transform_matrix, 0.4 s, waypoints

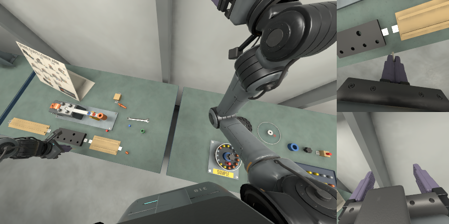R 538 -241 669, 99 0 -14, 0 -100 0, 94. L 335 563 136, 0 1 -100, -78 -63 -1, 5. Base. Camera 210 -11 826, 30 -7 -95, -21 -98 0
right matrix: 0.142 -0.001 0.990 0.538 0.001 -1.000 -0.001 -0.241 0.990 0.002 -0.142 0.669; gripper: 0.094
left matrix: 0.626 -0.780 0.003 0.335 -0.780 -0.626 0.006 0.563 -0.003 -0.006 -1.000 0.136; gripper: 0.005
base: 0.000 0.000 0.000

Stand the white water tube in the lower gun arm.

right matrix: 0.142 -0.001 0.990 0.538 0.001 -1.000 -0.001 -0.240 0.990 0.001 -0.142 0.669
left matrix: 0.626 -0.780 0.004 0.335 -0.780 -0.626 0.007 0.564 -0.003 -0.007 -1.000 0.137; gripper: 0.000
base: -0.042 -0.066 0.023
